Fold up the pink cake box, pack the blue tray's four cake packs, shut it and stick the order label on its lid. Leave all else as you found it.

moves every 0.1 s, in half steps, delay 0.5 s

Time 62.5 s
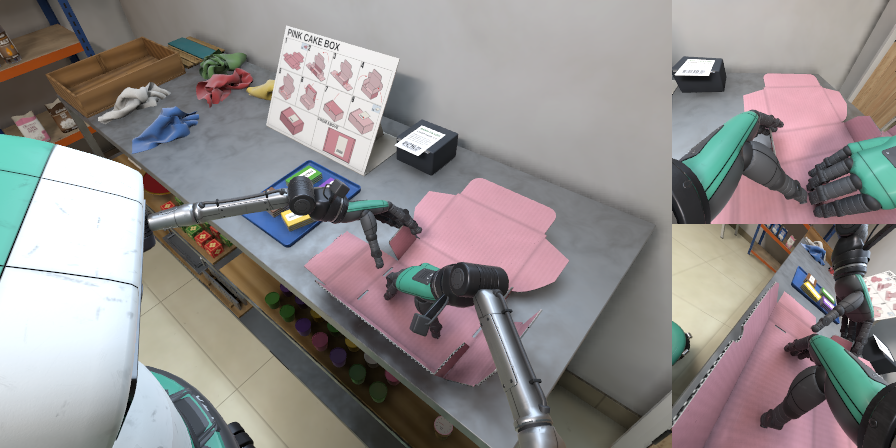C545 R516674360499600503433497574096t516487622i521605624m504606625r487607622l472604602e541627260 L514660391552571452431501428096t515512623i521394624m504394626r487393621l472395602e389626381

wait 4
Lr504506502
hold
Lm497503500
hold
hold
L496500494t500502499i500498499m497501499r504504500l500498499
L489494489t500503498i500497498m497499498r504503499l500497498
L485490481t500505497i500495497m497497497r504501498l500496497
L480488473t500503498i500497498
L476488469t500506497i500494497m498494496r504500498l500496497
L472492464t500504498i500496498l500494495
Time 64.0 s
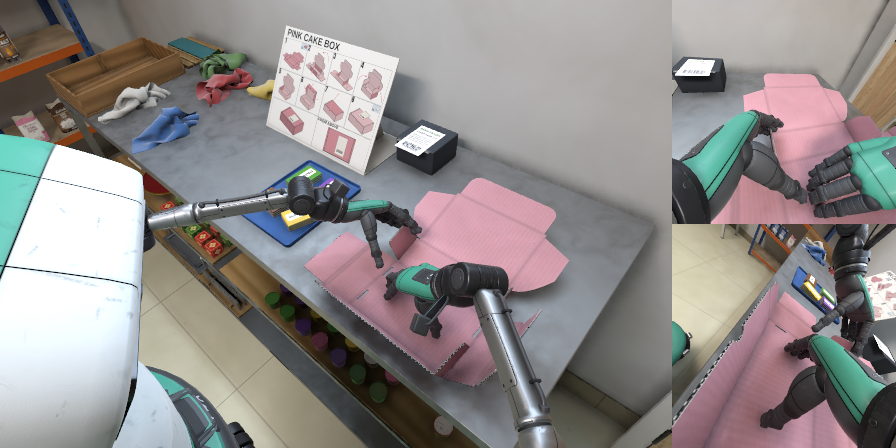C545 R516674360499600503433497574096t516487622i521605624m504606625r487607622l472604602e541627260 L514659390552571452431501428096t515513623i521394624m504393625r488391621l472394601e388626381

L468496460t500507496i500493496m498492494r503500497
L465502456t500503498i500497498m498496496r503504500l499494496
L465508456t501506496i500494495m498492493r502502498l500495496
L466516458496502502500t498505497
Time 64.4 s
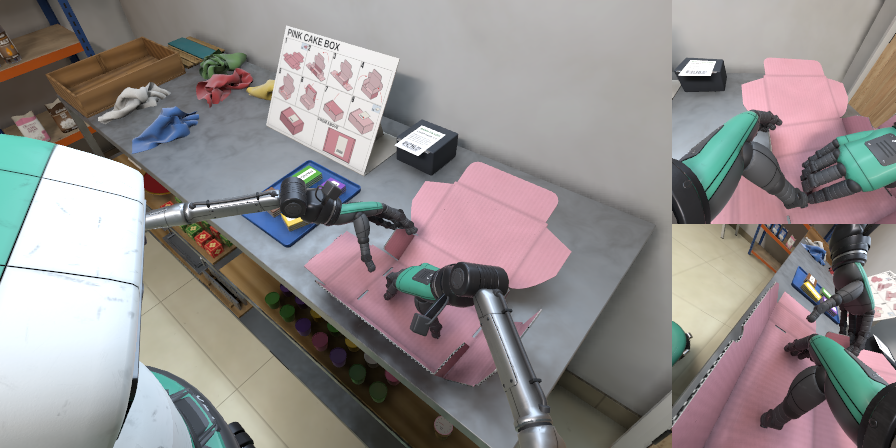C545 R516674360499600503433497574096t516487622i521605624m504606625r487607622l472604602e541627260 L510656386552571452431501428096t515517620i521389621m503388621r488384617l472393601e383624380

L470520464t498504497i500496497l500496496
L474524469t500502499m498499500r501506503
L481530475498500502500m497501501l499496497
L487534481500500500500m497502502r501506504
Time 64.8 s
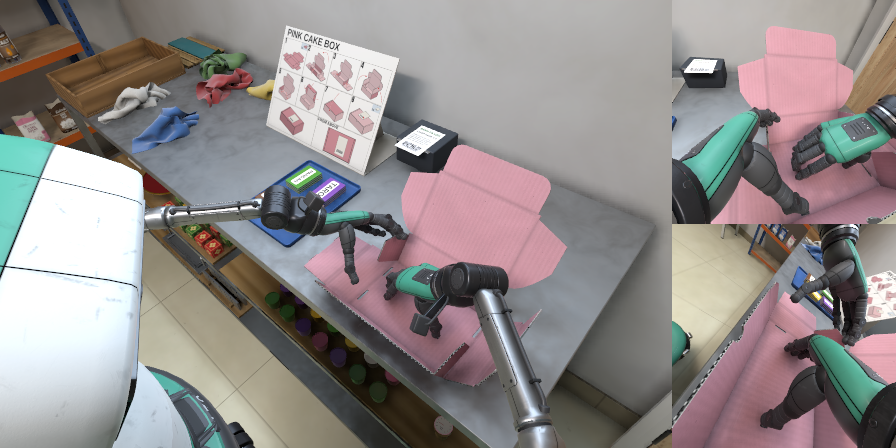C545 R516674360499600503433497574096t515487622i521605624m504606625r487607622l472604602e541627260 L502655376552571452431502428096t515525616i521382616m503378614r490376609l473388597e375622379

L493532488m496504503r501507505l499496497
L498528496498500500500t500497502i500502502m497502502r500502502l499499499
Rm497501502 L502520504i500503502m497506504r499503503
L506516508t500496503i500505504r500504503l500503502
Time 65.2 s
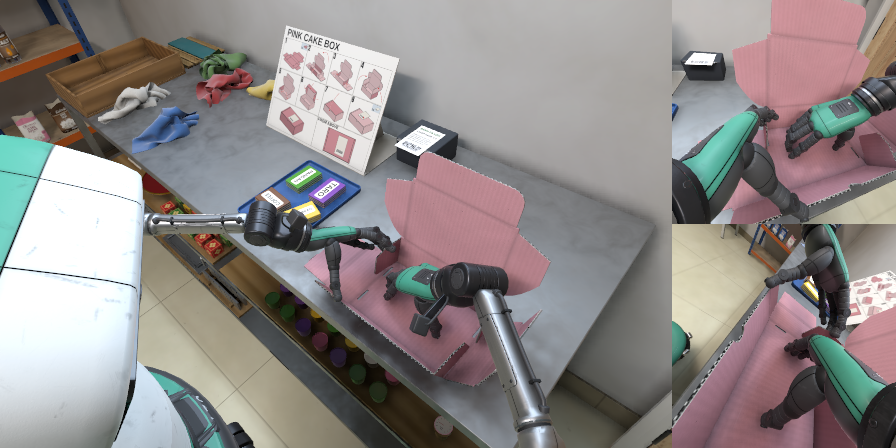C545 R516674360499600503433497574096t515487622i521605624m504606625r487607622l472604602e541627260 L497658370552571452431502428096t515528614i521379614m506374612r489377609l473387596e370621377

L509510512m495507505r500504503
Rm497501501 L507508512t500498501i500505503m495507504r501504503l500504503
L507508512m495506504r501504503
L509508514494500506500t500501499i500505503m495506504r501504503l500504504
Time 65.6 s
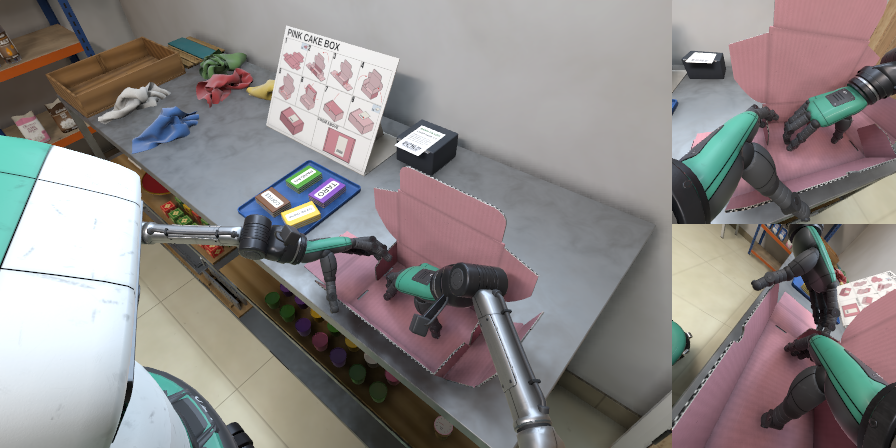C545 R516674360499600503433497574096t515487622i521605624m503607625r487607622l472604602e541627260 L496661368554570454431505428096t515526616i521381616m509374613r488378611l472384593e368623375

L509508514t500503498m495506504r501504503
L509510514m495506504r501504503
Lm495506503r501503502
Lt500493503i500503501m495501500
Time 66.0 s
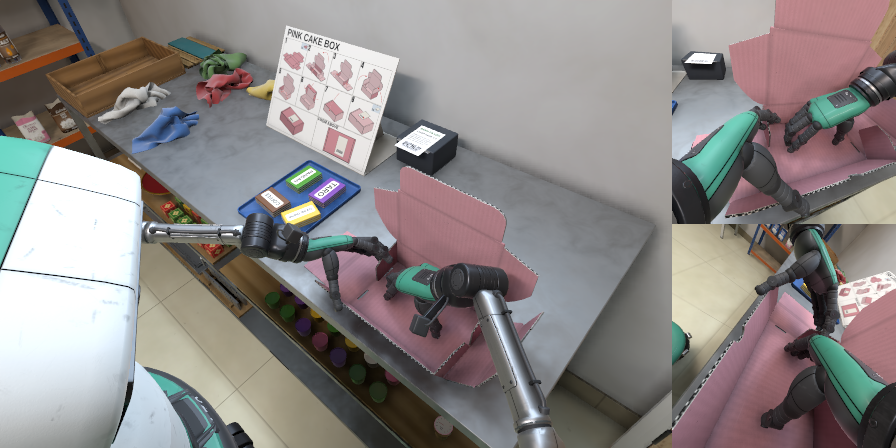C545 R516674360499600503433497574096t515488622i521605624m504607625r487607622l472604602e541627260 L497660370554570453431505428096t515524617i521386619m509380617r487383615l472388597e369623376

L502514506494500504500t500487505i500506502m495502499r501504502l500503502
Lt500486505i500506502
Rm498500501 Lt499489503i500505501
L504514506t499491503i500505502m495504502r502506502l500502501
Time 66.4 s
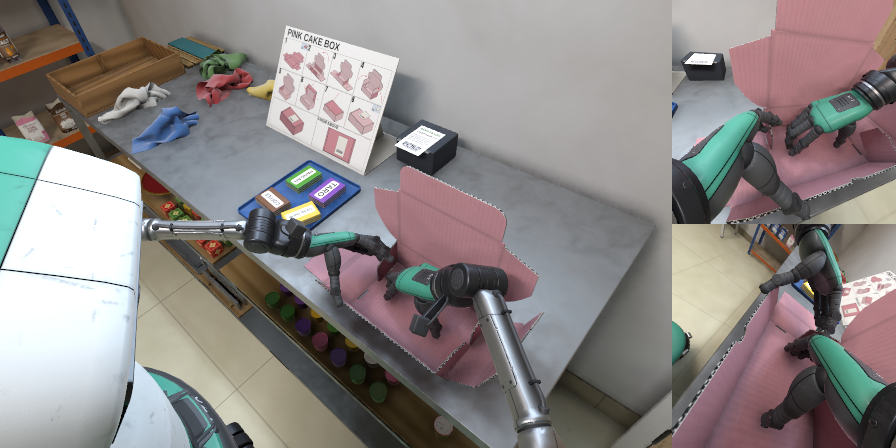C545 R516674360499600503433497574096t515488622i521605624m504607625r487607622l472604602e541627260 L498660371553571453431504428096t515527615i521390622m509386621r486388619l472391599e370623376

Lt499492503i500505503m495507504r502509502l500504503
Lt500497502i500503502m495506504r502509502
Lt500501501i500500501r502509502l500503502
Lt500503500m495504502l500502501
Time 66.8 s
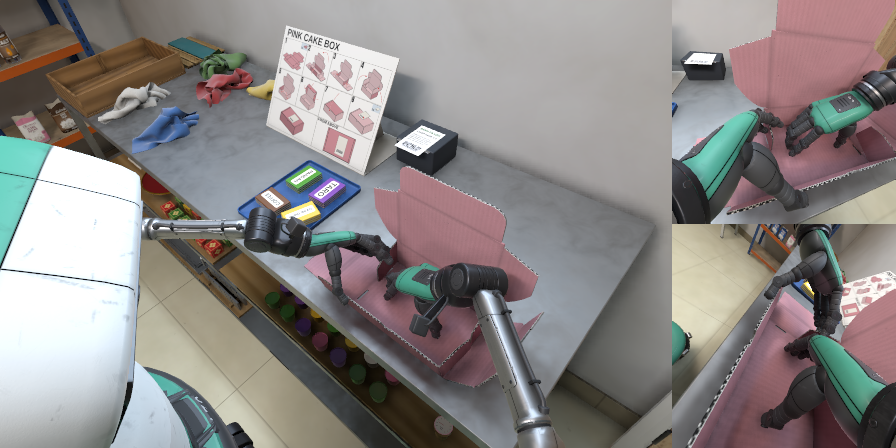C545 R516674360499600503433497574096t515488622i521605624m504607625r487607622l472604602e541627260 L498660371553571453431504428096t516512620i521397624m509387620r486388619l472394601e370622376

Lr502507501l500502501
Lt500502499
Li500497499
Lt500501499
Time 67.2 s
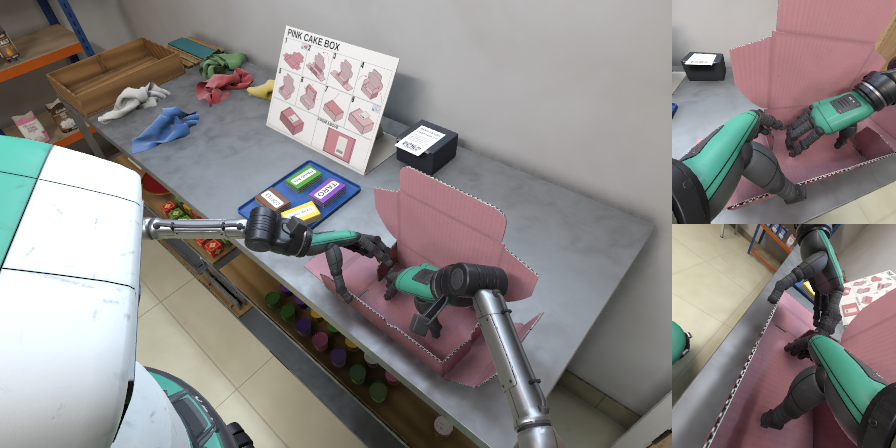C545 R516674360499600503433497575096t515488622i521605624m504607625r487607622l472604602e541627260 L498660371553571453431504428096t515510622i521400626m509389623r486393620l472398604e371623376

Lt500501500
Lt500501500
hold
hold
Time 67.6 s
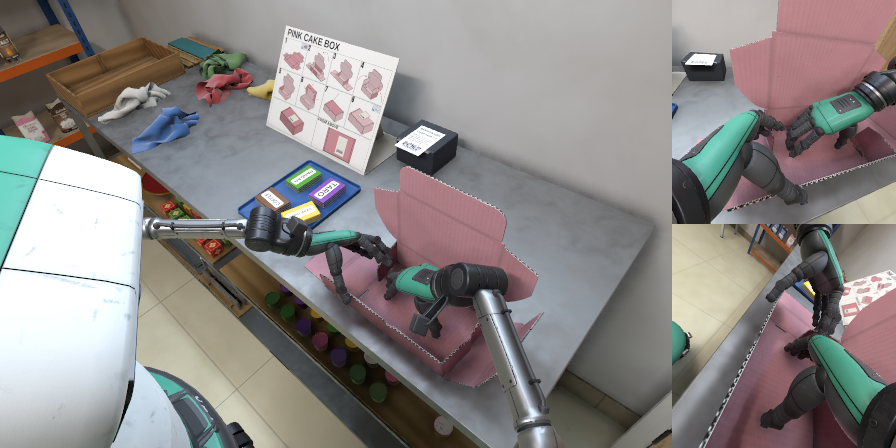C545 R516674360499600503433497575096t515488622i521605624m504607625r487607622l472604602e541627260 L498660371553571453431504428096t515514621i521401626m509389623r486396620l472400604e371623376

Li500497499
hold
hold
Lt500495502i500499500m495505502
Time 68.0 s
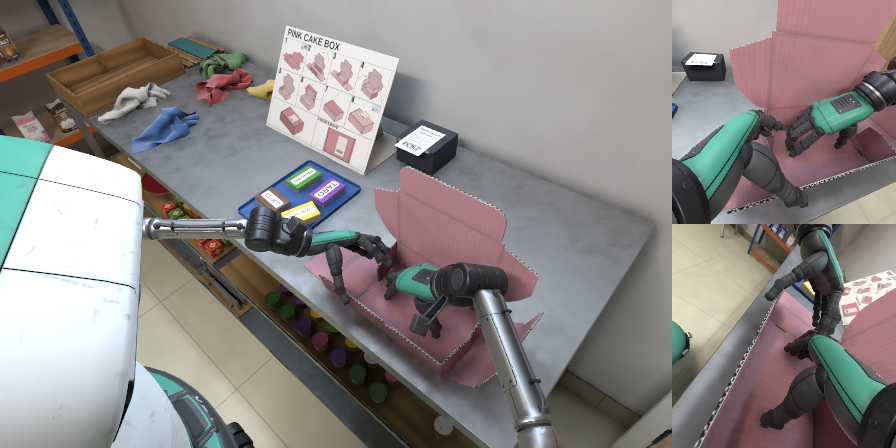C545 R516674360499600503433497575096t515488622i521605624m504607625r487607622l472604602e541627260 L498660371553571453431504428096t515516621i521400626m509389623r486396620l472400604e371623376

L502514504t500491502i500501500m495506502
L504514504492500504500t500486503i500505501m495507502
Rm497499502 L504514506t500485503i500506501m495508502
Lt500488502i500505501m495508502r502504501
Lt500491502i500503501l500501501
Lt500490503i500506500m495513502r502506501l500503501
Lt500495503i500505499m495512502r502511501l501507503
